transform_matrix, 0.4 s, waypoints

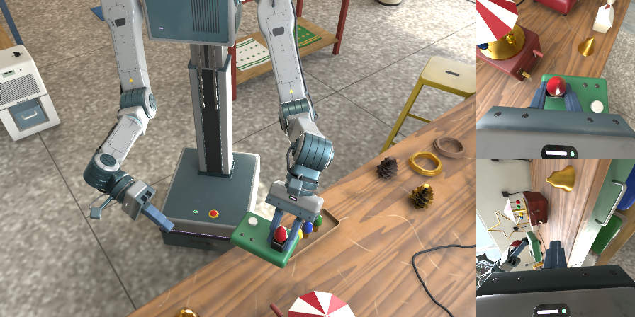R 764 84 1002, 36 83 -42, -17 -39 -91, 0. L 792 354 1046, 57 -22 -79, -36 -93 0, 30. Camera 1265 336 1782, -69 -11 -72, -15 99 0
right matrix: 0.919 -0.169 0.355 0.764 -0.394 -0.388 0.833 0.084 -0.003 -0.906 -0.423 1.002; gripper: 0.000
left matrix: 0.736 -0.363 0.572 0.792 -0.286 -0.932 -0.223 0.354 0.614 0.001 -0.789 1.046; gripper: 0.030

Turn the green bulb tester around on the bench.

right matrix: 0.920 -0.169 0.355 0.764 -0.393 -0.388 0.834 0.084 -0.003 -0.906 -0.423 1.002
left matrix: 0.606 -0.638 0.475 0.857 -0.502 -0.770 -0.394 0.267 0.617 0.000 -0.787 1.031; gripper: 0.023
